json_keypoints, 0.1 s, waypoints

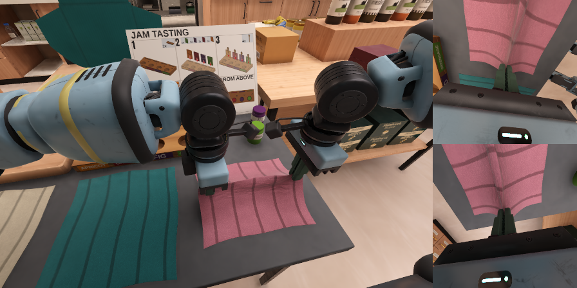R 431 -249 64, 1 1 -100, 100 0 1, 3. L 435 -45 64, -1 1 -100, -100 -1 1, 3. Base. Head -12 45. Camera 230 -17 405, 69 -15 -71, -21 -98 0
{"right": {"points": [429.2, -249.4, 184.2, 419.2, -248.7, 64.1, 441.8, -248.7, 64.3]}, "left": {"points": [436.2, -45.4, 184.2, 424.1, -44.6, 64.3, 446.7, -44.5, 64.1]}, "base": [0.0, 0.0, 0.000], "head": [-0.210, 0.787]}

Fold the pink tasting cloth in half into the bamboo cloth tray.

{"right": {"points": [430.6, -249.9, 251.9, 421.3, -249.1, 131.9, 441.3, -249.2, 132.0]}, "left": {"points": [436.5, -46.1, 252.3, 425.9, -45.2, 132.3, 446.2, -45.2, 132.2]}, "base": [0.3, -0.3, -0.001], "head": [-0.203, 0.791]}
